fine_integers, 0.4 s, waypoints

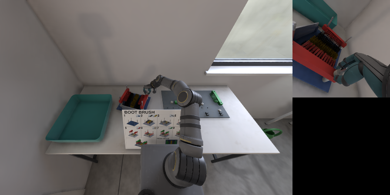R 622 151 94, 0 2 -100, 50 87 2, 13, tips 12 25 104, 20 50 105, 5 50 105. Base. Head 0 50. Camera 17 159 749, 64 0 -77, 0 -100 0
62158,15143,9410,-8120,-30323,-282,1278,1208,2477,10393,2018,5003,10512,489,5027,10456,0,0,0,-4,8714

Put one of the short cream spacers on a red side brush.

62166,15142,9424,-8125,-30323,-283,1748,1186,2181,10426,2052,5276,10550,490,5275,10473,-3,-7,-1,-10,8711
